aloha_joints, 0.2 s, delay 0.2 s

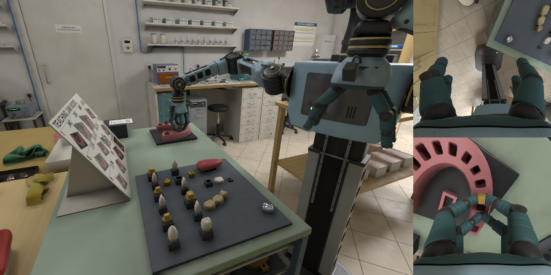R joints 56 115 -77 94 -77 72 60, 263 -629 62, 0 0 -100, -15 99 0, 9, tips 18 -13 130, 19 12 131, -19 6 129, -19 -6 129. L joints 98 34 -66 106 -74 115 -13, 398 106 280, 0 0 -100, 0 -100 0, 112, tips 19 66 131, 19 -66 131, -19 -66 131, -19 66 131. Torso joints 710. Base. Camera 868 197 418, -64 -67 -37, -72 69 0
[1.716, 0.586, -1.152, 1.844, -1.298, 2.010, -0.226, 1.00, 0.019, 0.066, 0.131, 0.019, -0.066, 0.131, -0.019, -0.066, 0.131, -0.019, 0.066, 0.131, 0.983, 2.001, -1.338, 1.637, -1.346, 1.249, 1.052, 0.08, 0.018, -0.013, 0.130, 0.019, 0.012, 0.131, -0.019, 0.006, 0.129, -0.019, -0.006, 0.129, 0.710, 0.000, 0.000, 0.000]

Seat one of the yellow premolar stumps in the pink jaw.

[1.716, 0.584, -1.152, 1.843, -1.298, 2.010, -0.225, 1.00, 0.019, 0.066, 0.131, 0.019, -0.066, 0.131, -0.019, -0.066, 0.131, -0.019, 0.066, 0.131, 0.983, 2.001, -1.337, 1.638, -1.346, 1.249, 1.053, 0.13, 0.018, -0.017, 0.131, 0.019, 0.016, 0.131, -0.019, 0.009, 0.129, -0.019, -0.010, 0.129, 0.710, 0.000, 0.000, 0.000]
